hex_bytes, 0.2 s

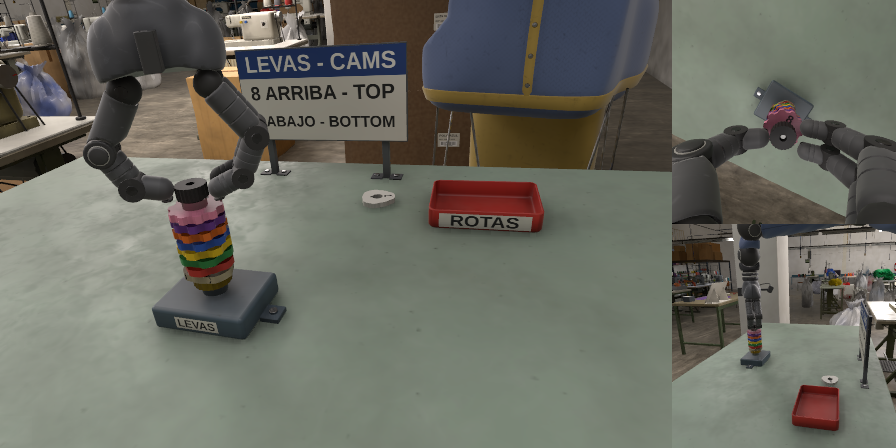R -156 171 421, 0 100 0, 98 0 19, 33, tips 0 -29 159, 15 28 160, -15 27 160. Camera 315, -4 46 89, 100 8 0

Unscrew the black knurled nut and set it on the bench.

80E8007FD7FF7FCCC7C7A800800800800800800800800800
